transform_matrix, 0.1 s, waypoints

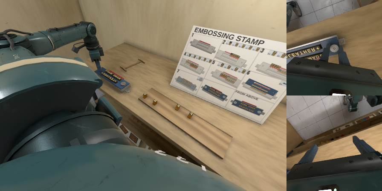R 260 -404 257, 0 0 -100, 0 100 0, 110. L 273 683 43, -1 0 -100, 34 94 -1, 25. Base. Head 49 47. Camera 81 60 443, 45 52 -73, 76 -65 0
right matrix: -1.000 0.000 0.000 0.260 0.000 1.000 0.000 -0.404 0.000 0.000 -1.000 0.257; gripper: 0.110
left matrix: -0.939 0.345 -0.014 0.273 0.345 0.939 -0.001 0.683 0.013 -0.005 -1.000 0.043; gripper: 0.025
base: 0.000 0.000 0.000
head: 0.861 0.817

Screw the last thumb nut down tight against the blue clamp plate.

left matrix: -0.534 0.845 -0.008 0.273 0.845 0.534 0.000 0.683 0.004 -0.007 -1.000 0.044; gripper: 0.000
head: 0.854 0.818
